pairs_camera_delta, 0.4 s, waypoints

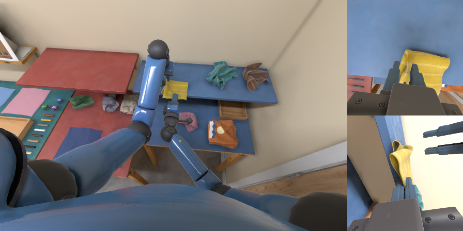R 10 -98 777, 14 -80 58, 1 -59 -81, 6. L -44 -196 761, 5 19 98, 99 12 -8, 24. Base. Camera 1754, 0 -52 -86

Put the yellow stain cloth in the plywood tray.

R: position x=+4 y=+20 z=-20 rotation rx=+0.1 ry=+0.0 rz=+0.0 grip=-2 | L: position x=-17 y=+18 z=-27 rotation rx=+7.6 ry=+2.8 rz=+1.9 grip=+6 | base forward=+0 left=+0 turn_left=+0.0
